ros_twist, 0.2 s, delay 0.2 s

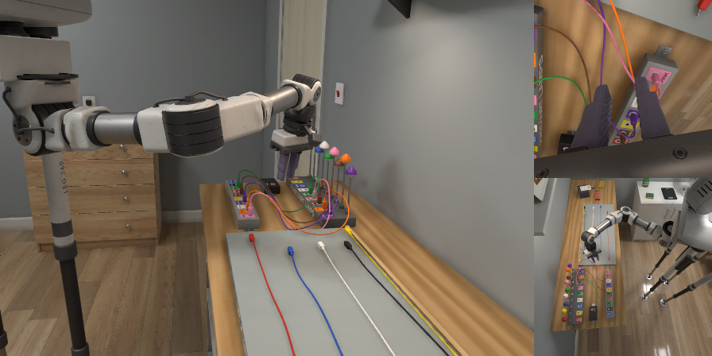R 700 272 162, -18 14 -97, -61 -79 0, 24. Base. Camera 837 -734 442, -17 95 -28, 98 19 3

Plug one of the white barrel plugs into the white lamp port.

twist: {linear: {x: 0.180, y: -0.218, z: -0.032}, angular: {x: 0.71, y: 0.52, z: -0.85}}
gripper: {position: 0.024}
cmd_vel: {linear: {x: 0.000, y: 0.000}, angular: {z: 0.00}}
